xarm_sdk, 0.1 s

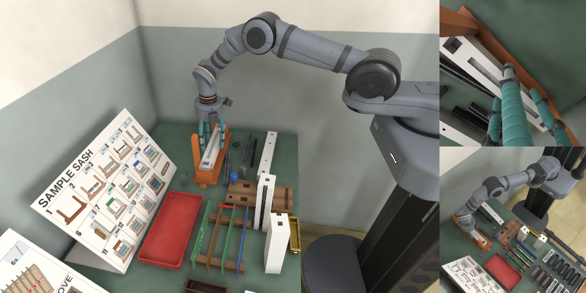R 654 -181 824, 0 0 -100, 100 -7 0, 69. Base. Camera 478 600 1468, 14 -76 -64, -99 -15 -3
arm.set_servo_cartesian([654.3, -181.1, 824.4, 179.9, 0.2, 86.0])
arm.set_gripper_position(461)
base.move(0.0, 0.0, 0.0)

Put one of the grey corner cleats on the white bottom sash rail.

arm.set_servo_cartesian([649.6, -177.6, 855.4, 179.9, 0.2, 85.0])
base.move(0.0, 0.1, 0.0)
